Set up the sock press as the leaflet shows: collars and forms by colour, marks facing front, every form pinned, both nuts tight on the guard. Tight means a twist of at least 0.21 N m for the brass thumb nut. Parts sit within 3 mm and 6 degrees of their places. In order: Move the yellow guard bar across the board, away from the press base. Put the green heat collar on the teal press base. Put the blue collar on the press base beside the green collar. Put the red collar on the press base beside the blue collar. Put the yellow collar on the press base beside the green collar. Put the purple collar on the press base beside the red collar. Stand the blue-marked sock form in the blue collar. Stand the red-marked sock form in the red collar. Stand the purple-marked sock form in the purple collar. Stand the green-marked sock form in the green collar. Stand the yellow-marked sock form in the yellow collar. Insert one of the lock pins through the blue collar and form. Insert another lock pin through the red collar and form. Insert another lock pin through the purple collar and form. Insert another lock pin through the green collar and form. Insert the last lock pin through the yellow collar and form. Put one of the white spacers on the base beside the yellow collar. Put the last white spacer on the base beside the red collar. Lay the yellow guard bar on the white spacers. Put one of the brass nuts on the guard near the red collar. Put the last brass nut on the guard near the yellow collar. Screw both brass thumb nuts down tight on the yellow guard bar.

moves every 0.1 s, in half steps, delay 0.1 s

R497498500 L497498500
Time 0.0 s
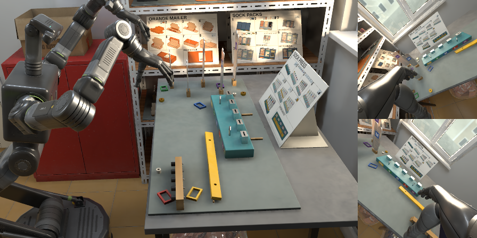C529 R477625549500600500599500516096t515488623i521606624m504606625r487607622l472604602e422617485 L451610637500600500401500484096t515512623i521394624m504394625r487393622l472396602e386596693

hold
R497500503501500501500
R497504506504500501500
R496510510506500503500
R494514511510498504500
R493518515513498507500e510524499
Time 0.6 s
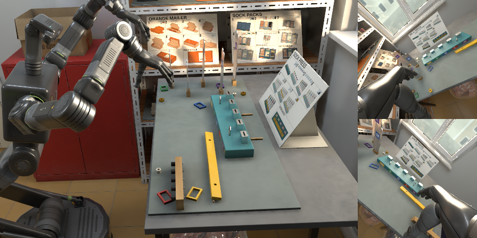C529 R477626549499600502599501516096t515488623i521606624m504606625r487607622l472604602e422618484 L451610637500600500401500484096t515512623i521394624m504394625r487393622l472396602e386596693

R493522518515498510500
R490526521517500512500
R488528522520500512500e510530493
R485532525522500514500e509538494
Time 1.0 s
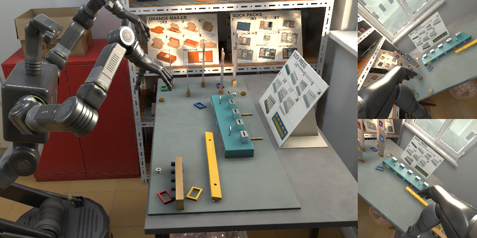C529 R476630553493599511598505517096t515488623i521606624m504606625r487607622l472604602e424622484 L451610637500600500401500485096t515512623i521394624m504394625r487393622l472396602e386596693

R484534527525500517500e510548493
R481534527528502520500e507546493
R477536528529502522500e506550492
R474534528532504525500e500554486
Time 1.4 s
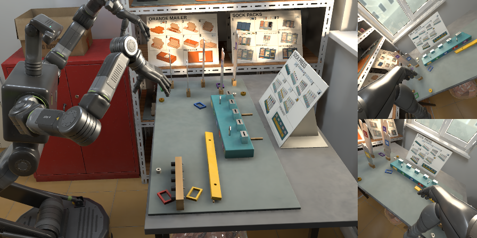C529 R473636558484596524598511518096t515488623i521606624m504606625r487607622l472604602e425630482 L451610637500600500401500484096t515512623i521394624m504394625r487393622l472396602e387596693

R471536525534504526500e500558489
R471532522535506527500e496558487
R467528521536508532500e492560486
R466528519538510533500e488564481
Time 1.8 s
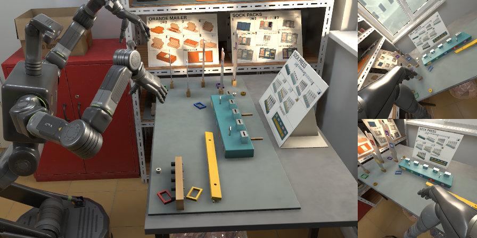C529 R467643564469583546595524519096t515488623i521606624m504606625r487607622l472604602e425641480 L451610637500600500401500485096t515512623i521394624m504394625r487393622l472396602e386596693

R466524516538512536500e485564484
R464522512538512539500e479564481
R465516509538514542500e473562481
R462514504536514543500e469562480
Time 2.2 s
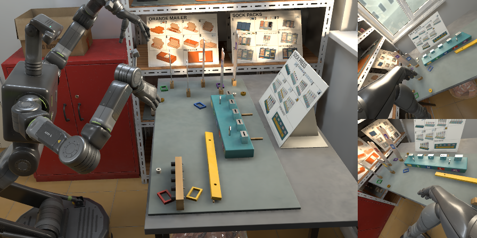C529 R462647568458564565590538520096t515488623i521606624m504606625r487607622l472604602e422652476 L451610637500600500401500485096t515512623i521394624m504394625r487393622l472396602e386596693

R465510501536516543500e465560478
R465508495536518546500e459558478
R466506491535518550500e455554477
R466502488533518551500e452546477
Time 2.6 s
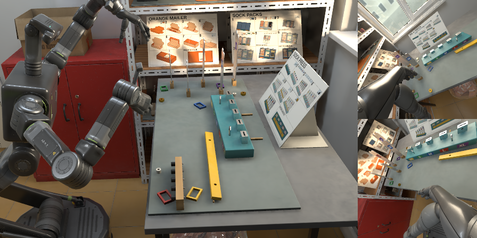C529 R454649569452529583577559524096t515488623i521606624m504606625r487607622l472604602e415664472 L451610637500600500401500484096t515512623i521394624m504394625r487393622l472396602e387596693

R469500485530518551500e449542477
R471500484529520553500e445538475
R471496481529518553500e444532477
R471498481528518554500e441526477
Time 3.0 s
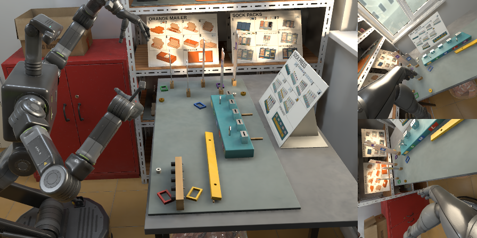C529 R449648567460495591557576530096t515488623i521606624m504606625r487607622l472604602e405672467 L451610637500600500401500485096t515512623i521394624m504394625r487393622l472396602e386596693

R473496481526518556500e441518477
R473496481523516555500e441512477
R476494481522516557500e442506478
R482490481523516558500e444502479
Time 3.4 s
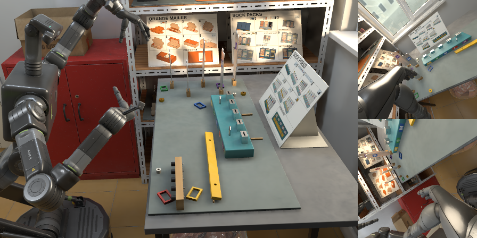C529 R444646563478467592532587538096t515488623i521606624m504606625r487607622l472604602e393675462 L451610637500600500401500485096t515512623i521394624m504394625r487393622l472396602e387596693

R489486480526518558500
R499482476530518563500
R513478470534520564500e452498485
R526474461539522568500e454496487
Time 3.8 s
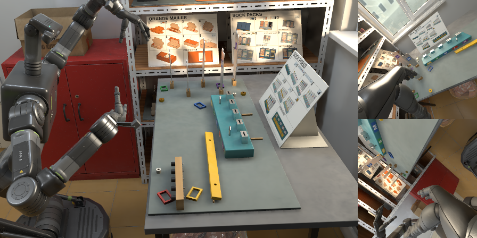C529 R443644558505448586502586551096t515488623i521606624m504606625r487607622l472604602e383675459 L451610637500600500401500485096t515512623i521394624m504394625r487393622l472396602e387596693

R540474450544526571500e452496488
R550476437548528573500e453496489
R558482424551530573500e453498492
R561490416553532571500e455496494
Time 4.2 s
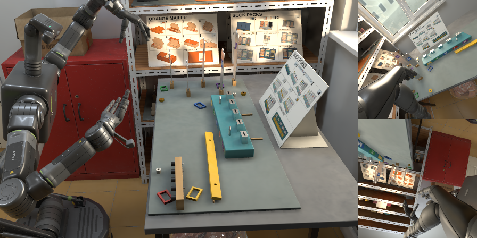C529 R452639548545439565477563575096t515488623i521606624m504606625r487607622l472604602e374674457 L451610637500600500401500485096t515512623i521394624m504394625r487393622l472396602e387596693

R558498410553532569500e453496495
R554506409551530567500e455492494
R548514409551528564500e459488495 L497498503
R542520409551528562500e462486495
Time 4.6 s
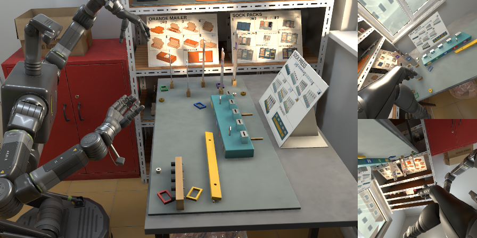C529 R465639530581451533475522594096t515488623i521606624m504606625r487607622l472604602e366673455 L451610637500600500401500485096t515512623i521394624m504394625r487393622l472396602e387596693

R534524411549528556500e462484495
R528528414546526553500e465482495
R522530420546526550500e465480495
R518532424543524547500
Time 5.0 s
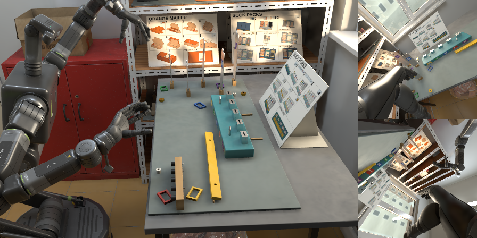C529 R473645512598480505491483598096t515488623i521606624m504606625r487607622l472604602e358670454 L451610637500600500401500485096t515512623i521394624m504394625r487393622l472396602e387596693

R511532431540524542500
R508530436538522539500
R504528443535522536500
R501526449532520533500
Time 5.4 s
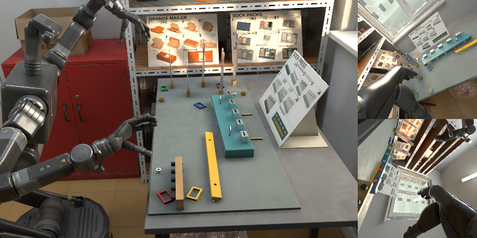C529 R476653497599510489515457589096t515488623i521606624m504606625r487607622l472604602e353666454 L451610637500600500401500485096t515512623i521394624m504394625r487393622l472396602e387596693

R498524455531520529500
R496522459527518524500
R495520463524516522500
R495518469520514520500
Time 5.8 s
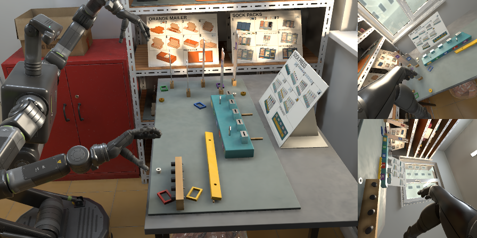C529 R476659488593533481535445576096t515488623i521606624m504606625r487607622l472604602e350662453 L451610637500600500401500485096t515512623i521394624m504394625r487393622l472396602e387596693

R495514474517512517500
R495510483513510513500
R495508486511508509500
R496506490508506506500
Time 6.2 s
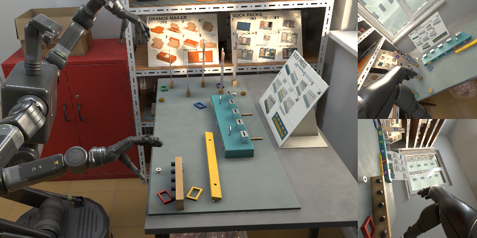C529 R475662483587544478546441566096t515488623i521606624m504606625r487607622l472604602e348658453 L451610637500600500401500485096t515512623i521394624m504394625r487393622l472396602e387596693

R497502494506504506500
hold
hold
R499498501
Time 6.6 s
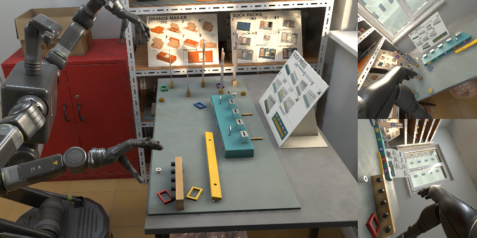C529 R475664481584550478552440561096t515488623i521606624m504606625r487607622l472604602e348658453 L451610637500600500401500485096t515512623i521394624m504394625r487393622l472396602e387596693

hold
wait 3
R497494503
R496494504
hold
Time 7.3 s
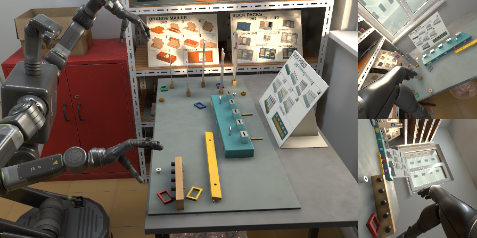C529 R475664481584550478552440561096t515488623i521606624m504606625r487607622l472604602e348658453 L451610637500600500401500485096t515512623i521394624m504394625r487393622l472396602e387596693

hold
R499496501
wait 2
Rr500497501
Ri501500500m501500500r500476499l501488505
Ri502500500m502500500r501442481l505457504
Ri502500500r502440455l507437480
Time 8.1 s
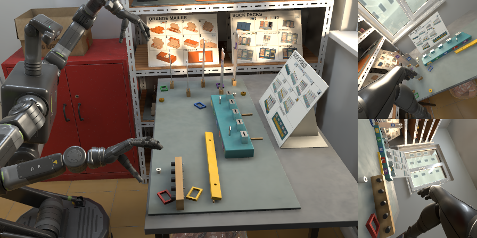C529 R474664481584550478552440561096t515488623i521606624m504606625r487599623l472602604e348657453 L451610637500600500401500485096t515512623i521394624m504394625r487393622l472396602e387596693

Rr502462451l505450456
Rl503478458
Rr501499489
Rr501500497l500502493
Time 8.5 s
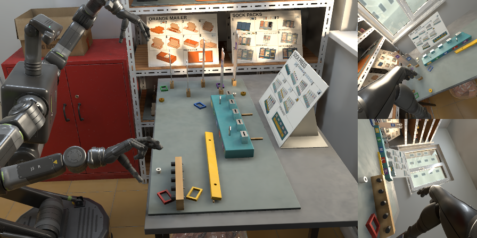C529 R474664481584550478552440561096t515488623i523606624m506606625r489539573l478537568e348657453 L451610637500600500401500485096t515512623i521394624m504394625r487393622l472396602e387596693

Rr501500498l500501496
Rr500501496e499510504
Rr500501496e501526504
Re503534506
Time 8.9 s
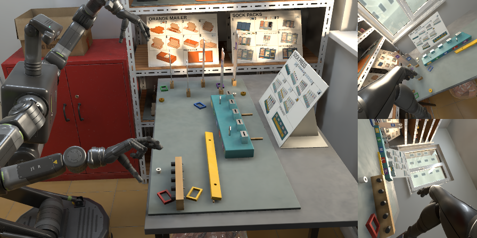C529 R474664481584550478552440561096t515488623i523606624m506606625r490540569l479539560e348658453 L451610637500600500401500485096t515512623i521394624m504394625r487393622l472396602e387596693

Re500536506
Re504536507
R499498501e506540509
Re508548511
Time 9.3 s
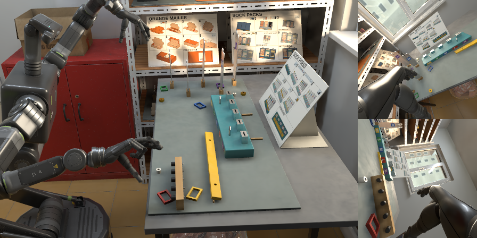C529 R474664481584550478552440561096t515488623i523606624m506606625r490540566l479539560e348665454 L451610637500600500401500485096t515512623i521394624m504394625r487393622l472396602e387596693

Re513556516
Re512562519
Re517566523
Re519572529
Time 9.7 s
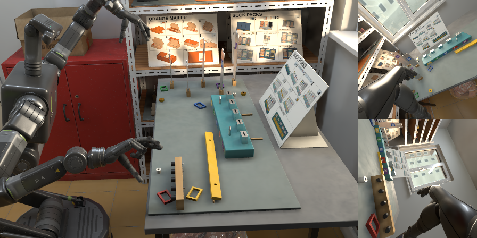C529 R474664481584550478552440561096t515488623i523606624m506606625r490540566l479539560e350675457 L451610637500600500401500485096t515512623i521394624m504394625r487393622l472396602e387596693

Re525578534
Re533580540
Re529562533
hold
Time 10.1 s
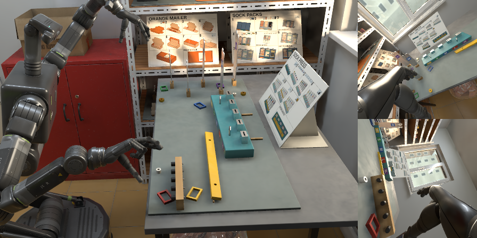C529 R474664481584550478552440561096t515488623i523606624m506606625r490540566l479539560e355689463 L451610637500600500401500484096t515512623i521394624m504394625r487393622l472396602e387596693

hold
hold
R517500517504504510500t500505501i500492501m500495500
R539506537511510523500t500510501i500486501m500489500
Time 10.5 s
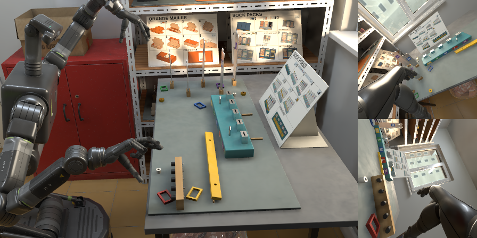C529 R475664481584550478552440561096t515488623i523606624m506606625r490540566l479539560e357693465 L451610637500600500401500485096t515512623i521394624m504394625r487393622l472396602e387596693

R566510556516518534500t500511501i501486501m500488500
R575512563519522543500t500513500i501489500m500488500
R567508555516520537500t500512500i500496500m500488500e601396466
R550504543512516530500t500506500i500496500m500494500
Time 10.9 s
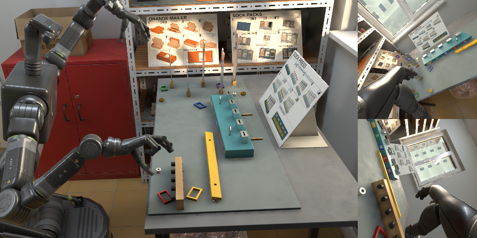C529 R485667489570567476568447551076t515500624i524589626m506593625r490540566l479539560e373685461 L451610637500600500401500484096t515512623i521394624m504394625r487393622l472396602e387596693

R538506533511514523500t500506500i500496500m500495500
R536506529511512523500t500505500i500498500
R543508530512514524500t500501500e593514538
R555508542515516530500t500507500i500496500m500496500l500500499e622552574
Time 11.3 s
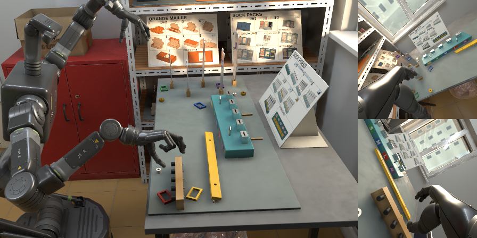C529 R493669496554580475582457539060t515509624i524585626m506585625r490540566l479539560e387669458 L451610637500600500401500484096t515512623i521394624m504394625r487393622l472396602e386596693

R564512555516518534500t499500500i500500499m501499500e637550595
R575510563519520540500t500499500i500499500
R582512568521522544500t500497500
R591514571522524548500
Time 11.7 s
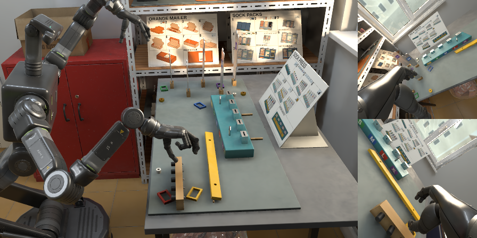C529 R504673504532592480593473525057t515512624i524584625m507583625r490540566l478539559e410676473 L452610637500600500401500485096t515512623i521394624m504394625r487393622l472396602e387596693

R590516569522526548500
R581518563519524543500
R569518553516520537500
R559522543514518531500
